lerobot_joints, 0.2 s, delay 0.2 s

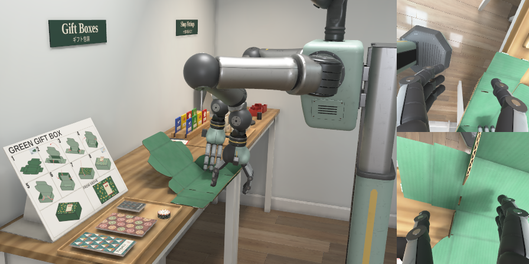R joints 90 26 -109 106 -70 -12 62, 494 -101 835, 12 1 -99, -28 96 -3, 126, tips 0 -76 145, 23 74 147, 0 74 147, -23 74 147. L joints 96 38 -119 139 -70 -19 17, 334 169 855, 7 -1 -100, 98 17 7, 92, tips 0 66 146, 23 -43 147, 0 -43 147, -23 -43 147. Torso joints 734. Base. Camera -15 1545 1408, 32 -91 -25, -94 -33 2
{"right_j1.pos": 89.5, "right_j2.pos": 26.4, "right_j3.pos": -108.8, "right_j4.pos": 105.9, "right_j5.pos": -69.8, "right_j6.pos": -12.5, "right_j7.pos": 62.2, "right_grip.pos": 100, "right_thumb_x.pos": 0.0, "right_thumb_y.pos": -75.7, "right_thumb_z.pos": 145.4, "right_index_x.pos": 23.0, "right_index_y.pos": 73.7, "right_index_z.pos": 146.9, "right_middle_x.pos": 0.0, "right_middle_y.pos": 73.8, "right_middle_z.pos": 147.0, "right_ring_x.pos": -23.0, "right_ring_y.pos": 73.9, "right_ring_z.pos": 146.9, "left_j1.pos": 96.5, "left_j2.pos": 38.3, "left_j3.pos": -118.6, "left_j4.pos": 139.1, "left_j5.pos": -69.7, "left_j6.pos": -19.2, "left_j7.pos": 16.5, "left_grip.pos": 73, "left_thumb_x.pos": 0.0, "left_thumb_y.pos": 65.9, "left_thumb_z.pos": 145.6, "left_index_x.pos": 23.0, "left_index_y.pos": -43.3, "left_index_z.pos": 147.1, "left_middle_x.pos": 0.0, "left_middle_y.pos": -43.4, "left_middle_z.pos": 147.0, "left_ring_x.pos": -23.0, "left_ring_y.pos": -42.7, "left_ring_z.pos": 146.8, "t1.pos": 733.9, "forward.pos": 0.0, "left.pos": 0.0, "turn_left.pos": 0.0}

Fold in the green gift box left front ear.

{"right_j1.pos": 87.1, "right_j2.pos": 26.2, "right_j3.pos": -108.2, "right_j4.pos": 104.4, "right_j5.pos": -69.5, "right_j6.pos": -14.7, "right_j7.pos": 70.7, "right_grip.pos": 100, "right_thumb_x.pos": 0.0, "right_thumb_y.pos": -75.6, "right_thumb_z.pos": 145.5, "right_index_x.pos": 23.0, "right_index_y.pos": 73.5, "right_index_z.pos": 147.0, "right_middle_x.pos": 0.0, "right_middle_y.pos": 73.7, "right_middle_z.pos": 147.0, "right_ring_x.pos": -23.0, "right_ring_y.pos": 73.2, "right_ring_z.pos": 146.9, "left_j1.pos": 93.4, "left_j2.pos": 38.5, "left_j3.pos": -120.7, "left_j4.pos": 138.8, "left_j5.pos": -68.5, "left_j6.pos": -23.4, "left_j7.pos": 6.5, "left_grip.pos": 57, "left_thumb_x.pos": 0.0, "left_thumb_y.pos": 47.9, "left_thumb_z.pos": 145.4, "left_index_x.pos": 23.0, "left_index_y.pos": -41.5, "left_index_z.pos": 147.1, "left_middle_x.pos": 0.0, "left_middle_y.pos": -41.5, "left_middle_z.pos": 147.0, "left_ring_x.pos": -23.0, "left_ring_y.pos": -41.8, "left_ring_z.pos": 146.8, "t1.pos": 734.0, "forward.pos": 0.0, "left.pos": -0.1, "turn_left.pos": 0.0}
